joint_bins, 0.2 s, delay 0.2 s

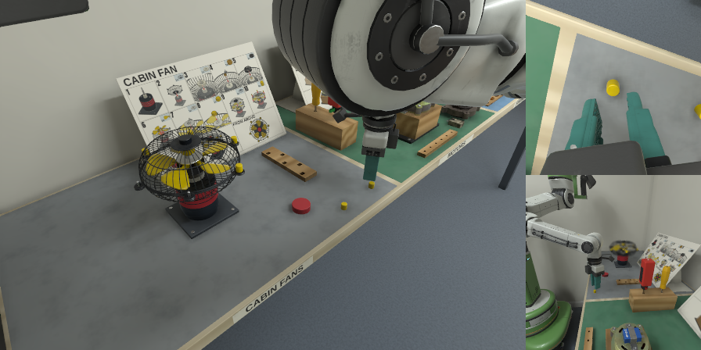R joints 113 75 -109 97 -107 74 -41, 539 -374 48, 0 0 -100, -50 86 0, 27. Torso joints 518. Base. Camera 175 215 531, 65 -48 -59, -63 -78 -7

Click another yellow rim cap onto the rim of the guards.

128 126 126 126 126 126 127 73 128 128 128 128
